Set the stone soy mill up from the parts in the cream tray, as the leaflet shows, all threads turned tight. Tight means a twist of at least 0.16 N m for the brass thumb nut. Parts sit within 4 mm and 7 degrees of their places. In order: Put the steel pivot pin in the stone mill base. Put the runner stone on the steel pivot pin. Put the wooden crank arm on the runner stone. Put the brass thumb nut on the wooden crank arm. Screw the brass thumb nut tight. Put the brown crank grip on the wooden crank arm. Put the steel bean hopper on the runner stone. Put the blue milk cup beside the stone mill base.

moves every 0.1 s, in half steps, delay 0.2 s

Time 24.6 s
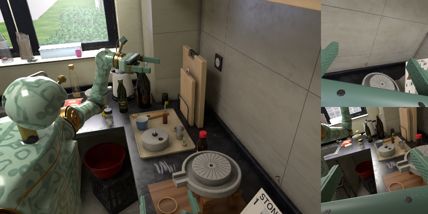C529 R503626358484508598599502516110e462672286 L494585482596507471472496404110e417646516

hold
R497492500e495480478 L497492500
R494478500e488444448 L496478499e487476502
R496468499e484424442 L494468498e482464503
R498470499e486426454 L496470499e484466500
R503484500500500500500e491448467 L503484503e489478501
R503498500e497474479 L506498502
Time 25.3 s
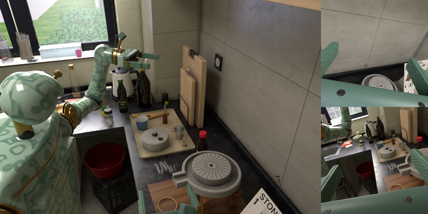C529 R503620358484508598599502516110e459658276 L493579482596507471472496404110e414639516

hold
hold
hold
hold
B502503499
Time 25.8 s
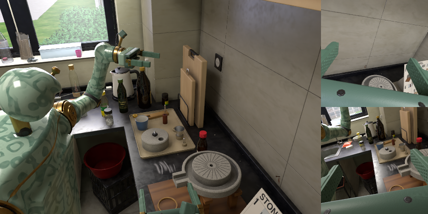C529 R503620358484508598599502516110e459654273 L494579482596507471472496404110e414638517

B506512498
B512524496
B517534493
B521541491
B524544491
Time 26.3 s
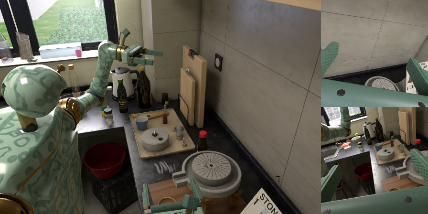C529 R507620367486508599599502514110e462654282 L500579490595507470470496405110e420638526

B524545491
B522542492
B518536493
B514527495
B508515497
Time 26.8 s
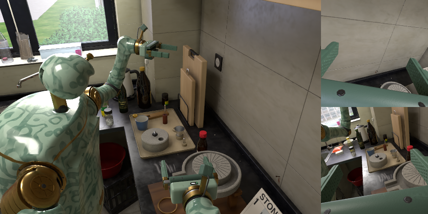C529 R519620387489508599599502511110e470654303 L515579510594508467467495406110e436638548

hold
hold
hold
hold
R466506499500498500500
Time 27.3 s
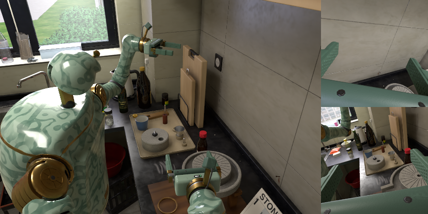C529 R520620389489508599599502511110e472654306 L517579513594507467467496406110e439638552

R432512494
R419514491500496500500
R425512496
R456508499
R484502498
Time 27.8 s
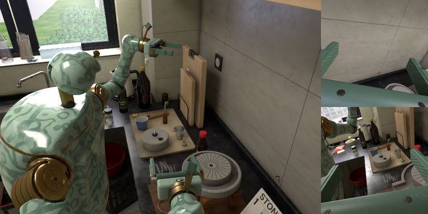C529 R505623388488508599599502512110e460658301 L517579513594507466467496406110e439638552

R496500499500498500500
hold
hold
L501502498499500502500
L508510496498500506500
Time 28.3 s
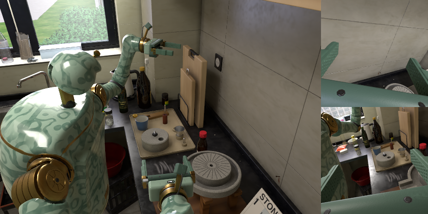C529 R503623388487508599599502513110e459658300 L517579513594507467467496406110e439638552

L518522496497500510500e506498499
L528538493495498516500e511502498
R500500500 L534550491493498522500e514498498
L540562487491496528500e516496499
L542576487490494533500e513496500
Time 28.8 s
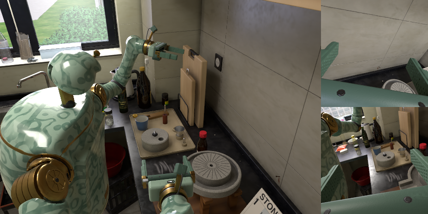C529 R503623388487508599599502513110e459658300 L523587511592518467468488406110e441637552

L544588485491492536500e513496500
L541600486491490538500e517494498
L537610488493488542500e517494498
L532616491495484544500e520492497
L522622494497480543500e517492498
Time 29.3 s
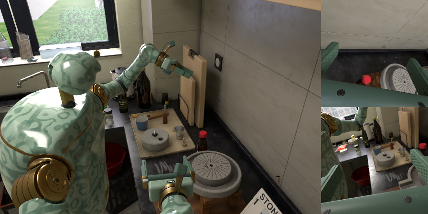C529 R503623388487508599599502513110e459658300 L535613507583547471484470406110e445636551

L512626497500478543500e517492498
L503624502503478542500e513490500
L493624510506476542500e514490498
L485616516508474539500e510492500
L478610519509474534500e511494498
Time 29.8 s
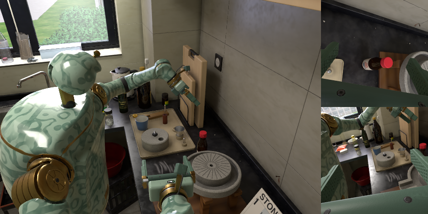C529 R503623388487508599599502513110e459658300 L539647507562577487516471406110e449634550

L473600522511476531500e508494499
L468588526512478527500e506494499
L468574526513478522500e504494501
L471562525511482518500e506496499
L473550522511484516500e503498500
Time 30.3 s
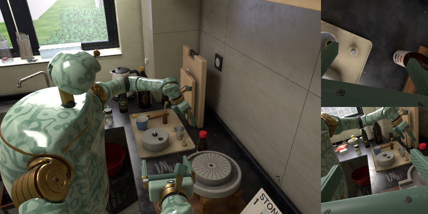C529 R503623388487508599599502513110e459658300 L532674513538592507544489411110e452633550

L477538517509488512500e503498500
L483524512507492508500e503498500
L491514508504496505500
hold
L497500500
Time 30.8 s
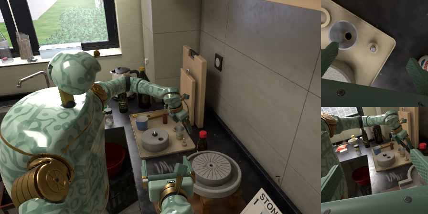C529 R503623388487508599599502513110e459658300 L527683517528595517553500415110e452632550

hold
hold
L503520500500500500460
L507540498500500500460
L507548498500500500460
